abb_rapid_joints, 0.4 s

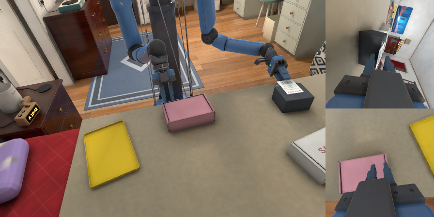R joints -22 4 116 -10 -85 15, 543 -72 154, 59 4 -81, 8 -100 0, 23. L joints 56 -1 87 79 -60 3, 490 489 95, 98 -6 -21, 21 0 98, 30. Torso joints 617. Base. Camera 1227 -103 716, -75 0 -66, 12 98 -14
T_ROB_R: MoveAbsJ [-21.9,4.4,115.8,-10.2,-85.4,15.0], vmax, fine, tool0;
T_ROB_R: g_MoveTo 23.0;
T_ROB_L: MoveAbsJ [56.2,-0.8,86.5,78.6,-59.6,2.6], vmax, fine, tool0;
T_ROB_L: g_MoveTo 29.8;
Set_torso [616.7];
Set_base [0.0,0.0,0.0];

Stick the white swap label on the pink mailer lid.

T_ROB_R: MoveAbsJ [-21.9,4.3,115.9,-10.2,-85.4,15.0], vmax, fine, tool0;
T_ROB_L: MoveAbsJ [56.1,-0.7,86.5,78.5,-59.5,2.7], vmax, fine, tool0;
T_ROB_L: g_MoveTo 0.0;
